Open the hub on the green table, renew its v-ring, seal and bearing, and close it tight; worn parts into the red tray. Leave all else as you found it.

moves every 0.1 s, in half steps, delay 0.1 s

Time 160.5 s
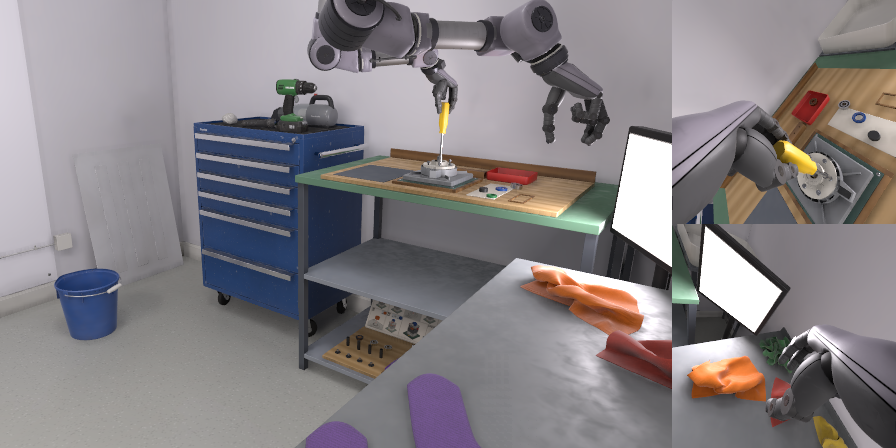C517 R614530503500600500600500499053t515513624i524581625m505581626r489540566l473538559e509479490 L591533696499600506411502454018t516473624i522437625m505441625r488457556l472460551e494490658

L497496501496622498500
L499496502496618498500
L499496502496618498500
L499498502496622500500
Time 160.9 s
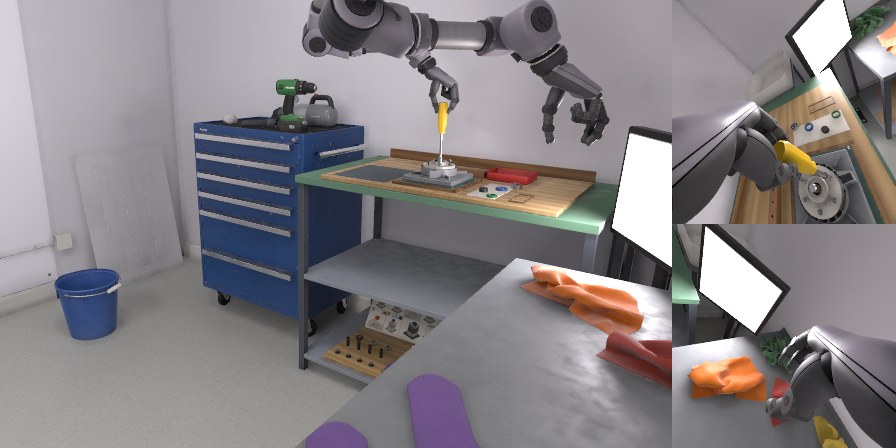C517 R614530503500600500600500499053t515513624i524581625m505581626r489540566l473538559e509479490 L591533696504600505408502539018t516473624i522437625m505442625r488457556l472460551e488479686

L499496502497622501500
L500496500497620501500
L500496500496624500500
L502496501496622500500
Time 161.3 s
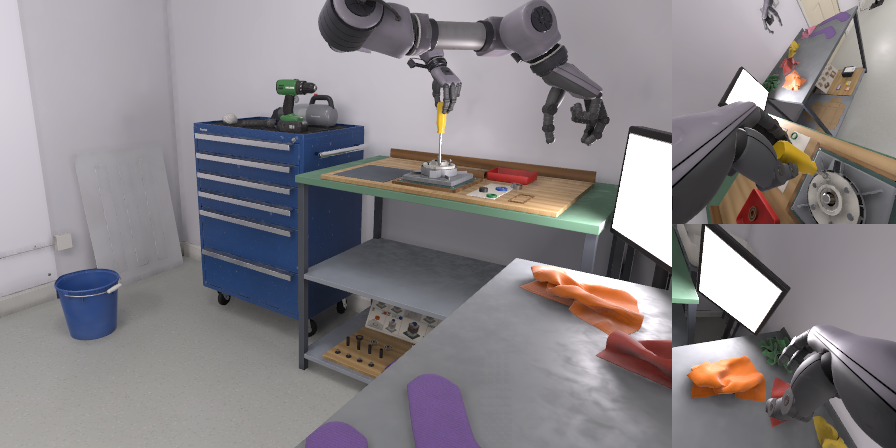C517 R614530503500600500600500499053t515513624i524581625m505581626r489540566l473538559e509480490 L590533696505600500472502596018t516473624i522437625m505442625r488457556l472460551e506475695

L503496499497582501500
L502496496498538504500
L497498501t504462483
hold
